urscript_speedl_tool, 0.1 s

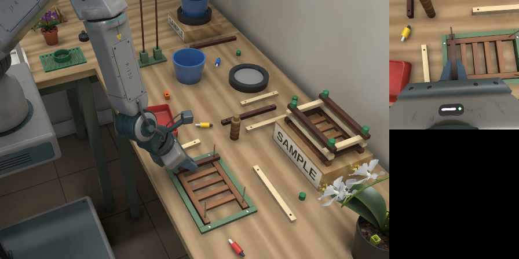R -3 800 712, 51 83 23, 43 -1 -90, 13. Base. Camera 828, 1 69 72, 100 -1 0

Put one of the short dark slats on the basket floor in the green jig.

speedl(in_tool([0.000, 0.000, 0.000, 0.00, 0.00, 0.00]), a=5)
rq_move(168)
set_base([0.000, 0.000, 0.00])
